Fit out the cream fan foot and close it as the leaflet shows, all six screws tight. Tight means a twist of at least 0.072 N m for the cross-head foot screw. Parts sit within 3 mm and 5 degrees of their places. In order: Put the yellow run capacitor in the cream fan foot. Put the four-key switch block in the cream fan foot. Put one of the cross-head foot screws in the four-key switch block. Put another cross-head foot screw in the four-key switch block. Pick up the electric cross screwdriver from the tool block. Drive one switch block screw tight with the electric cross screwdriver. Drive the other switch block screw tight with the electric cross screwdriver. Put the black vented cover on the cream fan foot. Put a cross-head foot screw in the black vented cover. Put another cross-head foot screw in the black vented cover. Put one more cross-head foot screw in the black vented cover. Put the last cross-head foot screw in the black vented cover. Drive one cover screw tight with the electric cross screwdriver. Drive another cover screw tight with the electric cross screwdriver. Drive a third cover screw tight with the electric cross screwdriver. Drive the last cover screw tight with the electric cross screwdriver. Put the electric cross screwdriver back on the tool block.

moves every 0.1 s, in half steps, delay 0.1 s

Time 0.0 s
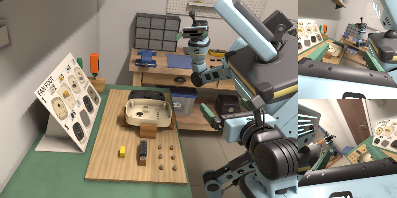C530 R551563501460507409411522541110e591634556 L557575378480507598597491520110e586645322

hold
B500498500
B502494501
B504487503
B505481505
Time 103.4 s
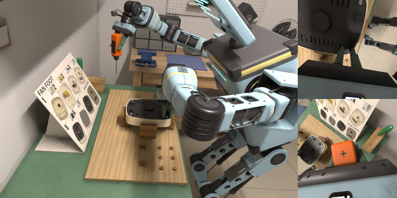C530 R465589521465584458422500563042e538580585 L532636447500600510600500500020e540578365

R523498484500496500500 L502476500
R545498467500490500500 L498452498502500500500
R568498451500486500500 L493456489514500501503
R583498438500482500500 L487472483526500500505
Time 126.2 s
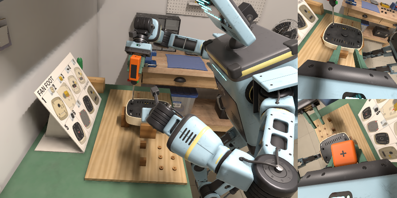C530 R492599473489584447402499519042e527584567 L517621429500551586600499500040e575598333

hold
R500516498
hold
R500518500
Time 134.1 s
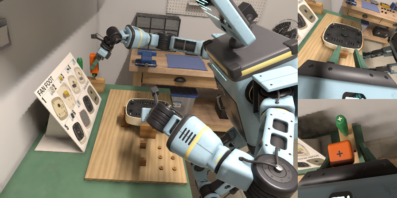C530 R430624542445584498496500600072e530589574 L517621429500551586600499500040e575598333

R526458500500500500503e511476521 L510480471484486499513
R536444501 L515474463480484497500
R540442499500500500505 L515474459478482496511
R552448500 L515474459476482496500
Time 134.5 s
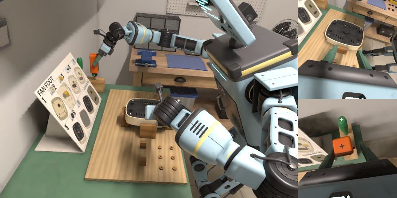C530 R435616542445584499496499600078e532585578 L519617424494560580600498509060e580593330

R564454499500500498504 L515474459476484496509
R580466502 L515474461478484496500
R588476500498500500503 L512478467480484497500
R578484500 L507486480
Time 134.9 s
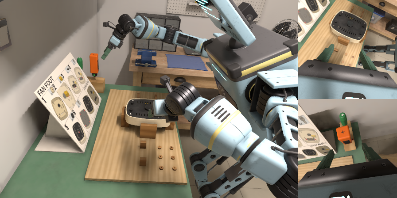C530 R449606542445584499496499600087e539582586 L522612415486573567598498522080e586587328

R558490500 L503496492496498500500
R530496500 L500500498
hold
hold
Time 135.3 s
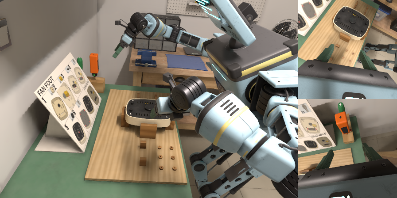C530 R462603542445583498497500600090e546582593 L523610412484576563596499526080e587585327

hold
hold
hold
hold
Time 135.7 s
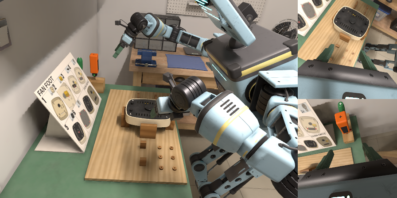C530 R462603542445584498496500600090e546582593 L523610413484576563597499526080e587585327

hold
hold
hold
hold
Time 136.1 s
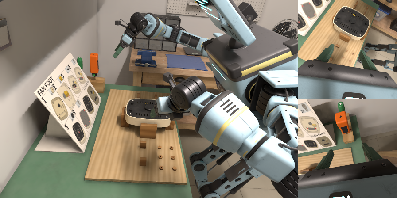C530 R462604542445584498496500600090e546582593 L523610413484576563597499526080e587585327

hold
hold
hold
hold
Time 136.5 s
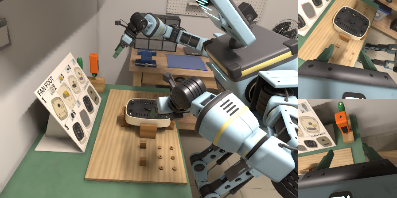C530 R462604542445584498496500600090e546582593 L523610413484576563597499526080e587585327

done
